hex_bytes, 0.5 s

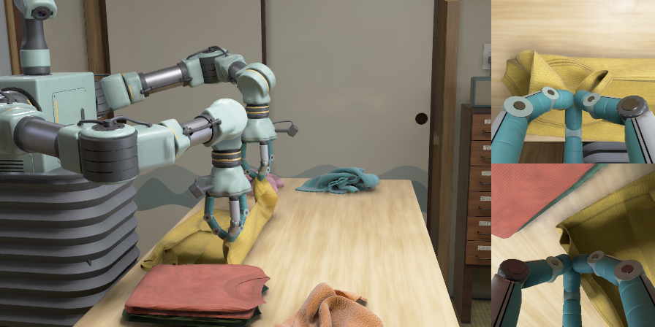R -44 390 1172, 1 100 0, -32 0 95, 0, tips 0 -9 143, 7 4 143, -7 3 143. L 25 333 1474, 0 100 0, 33 0 -94, 2, tips 0 9 144, 8 -4 143, -8 -4 143. Base. Camera 1290, -1 20 98, 100 3 0

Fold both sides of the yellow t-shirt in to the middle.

9158A484487B6FC7FFEE68008008008008008008008008006296C38C276A8A85EBEE4800800800800800800800800800800800800
